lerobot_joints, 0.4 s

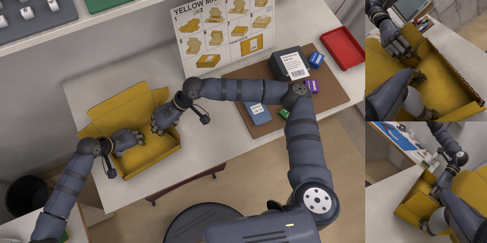R joints 77 37 -86 94 107 -55 -45, 504 -43 931, 0 7 -100, -3 100 7, 27, tips 15 24 124, 21 64 124, 4 68 125, -12 66 122, -27 69 109. L joints 67 42 -79 92 98 -56 -46, 519 104 877, 2 -1 -100, -7 100 -1, 82, tips 15 1 124, 21 -96 126, 4 -95 125, -13 -97 122, -28 -97 106. Torso joints 697. Base. Camera 173 81 1945, 31 -18 -94, -49 -87 0
{"right_j1.pos": 76.9, "right_j2.pos": 37.1, "right_j3.pos": -85.6, "right_j4.pos": 93.6, "right_j5.pos": 107.0, "right_j6.pos": -55.2, "right_j7.pos": -44.9, "right_grip.pos": 28, "right_thumb_x.pos": 15.5, "right_thumb_y.pos": 24.1, "right_thumb_z.pos": 124.0, "right_index_x.pos": 21.0, "right_index_y.pos": 64.5, "right_index_z.pos": 124.0, "right_middle_x.pos": 4.3, "right_middle_y.pos": 68.1, "right_middle_z.pos": 124.8, "right_ring_x.pos": -12.2, "right_ring_y.pos": 66.1, "right_ring_z.pos": 121.6, "right_little_x.pos": -27.4, "right_little_y.pos": 68.9, "right_little_z.pos": 109.3, "left_j1.pos": 66.6, "left_j2.pos": 41.9, "left_j3.pos": -78.9, "left_j4.pos": 91.8, "left_j5.pos": 98.3, "left_j6.pos": -56.5, "left_j7.pos": -46.2, "left_grip.pos": 85, "left_thumb_x.pos": 14.8, "left_thumb_y.pos": 1.4, "left_thumb_z.pos": 123.8, "left_index_x.pos": 21.2, "left_index_y.pos": -95.7, "left_index_z.pos": 125.6, "left_middle_x.pos": 4.1, "left_middle_y.pos": -95.1, "left_middle_z.pos": 125.3, "left_ring_x.pos": -12.7, "left_ring_y.pos": -96.9, "left_ring_z.pos": 121.6, "left_little_x.pos": -27.8, "left_little_y.pos": -97.3, "left_little_z.pos": 106.0, "t1.pos": 696.8, "forward.pos": 0.0, "left.pos": 0.0, "turn_left.pos": 0.0}

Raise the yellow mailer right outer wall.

{"right_j1.pos": 73.2, "right_j2.pos": 45.7, "right_j3.pos": -76.4, "right_j4.pos": 94.3, "right_j5.pos": 118.9, "right_j6.pos": -58.3, "right_j7.pos": -56.1, "right_grip.pos": 36, "right_thumb_x.pos": 14.6, "right_thumb_y.pos": 21.5, "right_thumb_z.pos": 124.0, "right_index_x.pos": 21.0, "right_index_y.pos": 71.6, "right_index_z.pos": 125.1, "right_middle_x.pos": 4.3, "right_middle_y.pos": 71.3, "right_middle_z.pos": 124.8, "right_ring_x.pos": -12.2, "right_ring_y.pos": 72.0, "right_ring_z.pos": 121.6, "right_little_x.pos": -27.4, "right_little_y.pos": 74.0, "right_little_z.pos": 109.3, "left_j1.pos": 66.3, "left_j2.pos": 40.5, "left_j3.pos": -80.2, "left_j4.pos": 90.0, "left_j5.pos": 97.2, "left_j6.pos": -57.1, "left_j7.pos": -45.9, "left_grip.pos": 95, "left_thumb_x.pos": 14.9, "left_thumb_y.pos": 3.3, "left_thumb_z.pos": 124.1, "left_index_x.pos": 21.3, "left_index_y.pos": -95.6, "left_index_z.pos": 125.7, "left_middle_x.pos": 1.2, "left_middle_y.pos": -110.4, "left_middle_z.pos": 125.5, "left_ring_x.pos": -12.7, "left_ring_y.pos": -96.9, "left_ring_z.pos": 121.6, "left_little_x.pos": -27.7, "left_little_y.pos": -97.4, "left_little_z.pos": 106.2, "t1.pos": 695.8, "forward.pos": 0.1, "left.pos": 0.0, "turn_left.pos": 0.0}
